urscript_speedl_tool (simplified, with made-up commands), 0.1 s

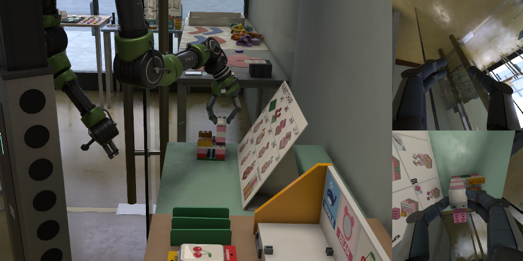R 98 528 1420, -5 100 1, -100 -5 5, 25, tips 0 -20 144, 12 22 146, -12 21 146. L -324 712 1570, 8 78 62, -67 -42 61, 41, tips 0 29 145, 12 -28 147, -12 -28 147. Base. Camera 1436, 1 37 93, 100 -2 0

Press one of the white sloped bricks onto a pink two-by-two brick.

right: speedl(in_tool([-0.007, -0.005, 0.000, 0.00, 0.00, 0.00]), a=5)
right: rq_move(235)
right: set_thumb([0.000, 0.000, 0.000])
right: set_index([0.000, 0.000, 0.000])
right: set_middle([0.000, 0.000, 0.000])
left: speedl(in_tool([0.000, 0.000, 0.000, 0.00, 0.00, 0.00]), a=5)
left: rq_move(172)
left: set_thumb([0.000, 0.000, 0.000])
left: set_index([0.000, 0.000, 0.000])
left: set_middle([0.000, 0.000, 0.000])
set_base([0.000, 0.000, 0.00])
